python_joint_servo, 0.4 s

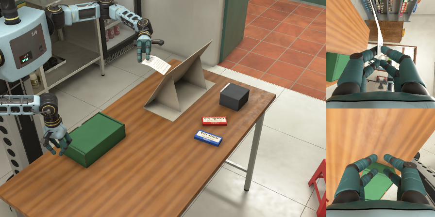R joints 95 62 -103 103 91 -81 -153, 472 -293 940, 0 1 -100, -97 -23 0, 12, tips 19 -14 131, 19 14 131, -19 14 131, -19 -14 131. L joints 82 65 -83 90 -21 40 -76, 597 179 1136, 44 -87 -21, 10 -18 98, 0, tips 19 6 130, 19 -5 130, -19 -6 130, -19 4 130. Torso joints 715. Base. Camera 1339 -1083 1984, -36 71 -61, 89 45 0
right.servo_j([1.657, 1.083, -1.804, 1.791, 1.580, -1.405, -2.675])
right.gripper.move(0.012)
right.move_thumb(0.019, -0.014, 0.131)
right.move_index(0.019, 0.014, 0.131)
right.move_middle(-0.019, 0.014, 0.131)
right.move_ring(-0.019, -0.014, 0.131)
left.servo_j([1.427, 1.140, -1.452, 1.567, -0.366, 0.699, -1.335])
left.gripper.move(0.000)
left.move_thumb(0.019, 0.006, 0.130)
left.move_index(0.019, -0.005, 0.130)
left.move_middle(-0.019, -0.006, 0.130)
left.move_ring(-0.019, 0.004, 0.130)
torso.move(0.715)
base.move(0.000, 0.000, 0.000)

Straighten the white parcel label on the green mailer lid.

right.servo_j([1.657, 1.079, -1.804, 1.790, 1.580, -1.407, -2.672])
right.move_thumb(0.019, -0.014, 0.132)
left.servo_j([1.425, 1.139, -1.451, 1.562, -0.363, 0.703, -1.339])
left.move_thumb(0.019, -0.012, 0.119)
left.move_index(0.019, 0.023, 0.111)
left.move_middle(-0.019, 0.022, 0.111)
left.move_ring(-0.019, -0.024, 0.111)
base.move(-0.007, -0.018, 0.006)
